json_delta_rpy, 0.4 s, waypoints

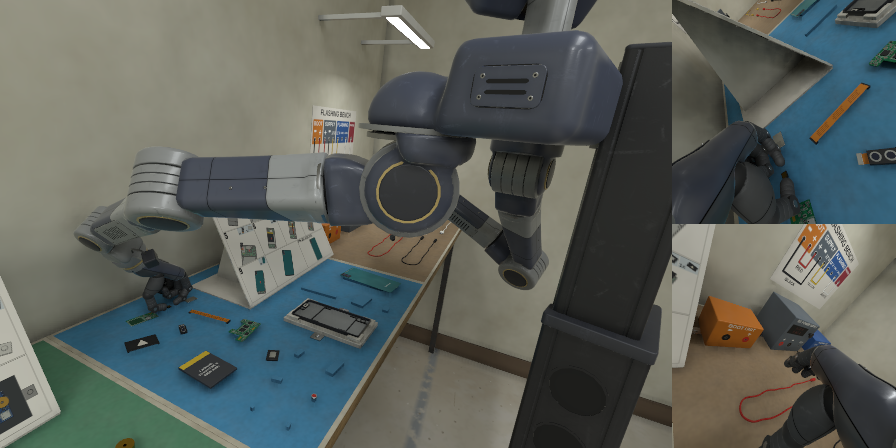R 482 -360 120, 32 -12 -94, 82 -46 33, 96, tips 15 -12 123, 21 106 124, 4 106 125, -13 107 122, -28 104 102. L 606 275 -4, -1 0 -100, -19 98 0, 7, tips 18 -31 107, 18 -62 108, 7 -43 74, -10 -40 66, -21 -39 60. Base. Camera -132 572 434, 64 -72 -28, -73 -68 8

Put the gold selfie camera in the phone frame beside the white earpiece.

{"right": {"position": {"x": 0.2, "y": 0.4, "z": -0.1}}, "left": {"position": {"x": -0.3, "y": 0.6, "z": -0.8}, "rotation": {"roll": 0.1, "pitch": -0.1, "yaw": 0.0}, "grip": 0.00, "thumb": {"thumb_x": -0.9, "thumb_y": -4.5, "thumb_z": 0.0}, "index": {"index_x": 0.0, "index_y": 4.5, "index_z": 0.0}, "middle": {"middle_x": 0.0, "middle_y": -0.1, "middle_z": 0.2}, "ring": {"ring_x": 0.0, "ring_y": -0.2, "ring_z": -0.3}, "little": {"little_x": 0.2, "little_y": 0.0, "little_z": 0.1}}}
